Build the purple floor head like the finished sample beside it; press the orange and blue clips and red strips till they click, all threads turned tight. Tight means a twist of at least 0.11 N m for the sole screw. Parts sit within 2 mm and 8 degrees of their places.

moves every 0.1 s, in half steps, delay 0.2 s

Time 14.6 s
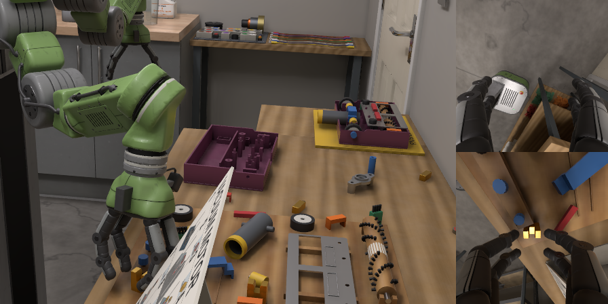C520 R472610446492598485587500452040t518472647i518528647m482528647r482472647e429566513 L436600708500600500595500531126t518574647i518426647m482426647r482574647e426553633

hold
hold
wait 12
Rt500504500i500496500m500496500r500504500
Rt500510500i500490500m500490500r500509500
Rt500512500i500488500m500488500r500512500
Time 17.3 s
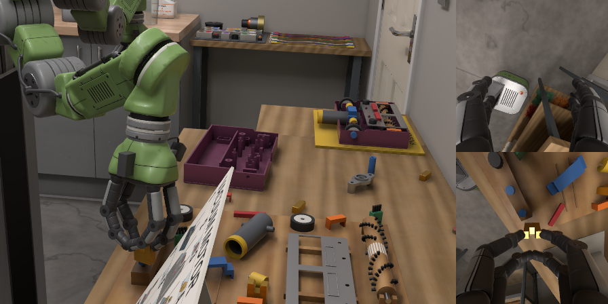C520 R476596450491598485588500453021t518483645i518519646m482505641r482495641e431559513 L435600708500600500595500531126t518574647i518426647m482426647r482574647e426553633

R578494608502490506500
R568496615500490506500
R558498619500490506500
R547498624500490506500
R539496628500490506500
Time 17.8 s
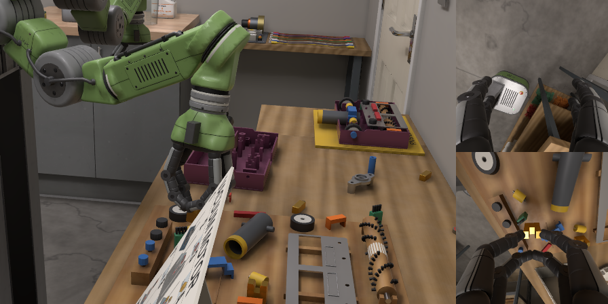C520 R494595479486598484592507461021t518483645i518519646m482505641r482496641e436556519 L436600708500600500595500531126t518574647i518426647m482426647r482574647e426553633

R529498631498490506500
R521498631496490504500
R507498632496490504500
R495498632496488504500
R485500629494488502500e492470530 Le500502500
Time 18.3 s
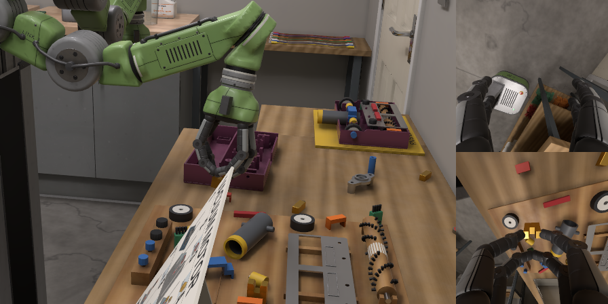C520 R501595515483596479595510469021t518483645i518519646m482505641r482496641e437550528 L436600708500600500595500531126t518574647i518426647m482426647r482574647e426553633

R479502623494490500500
R470506616494490500500
R464510606494490500500
R467508586496492498500
R473508564498494498500
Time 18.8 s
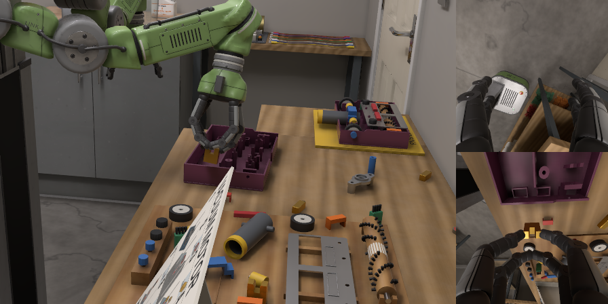C520 R495596547484594469597509479021t518483645i518519646m482505641r482496641e435545535 L436600708500600500595500531126t518574647i518426647m482426647r482574647e426553633

R484506533
R495500510
hold
hold
hold
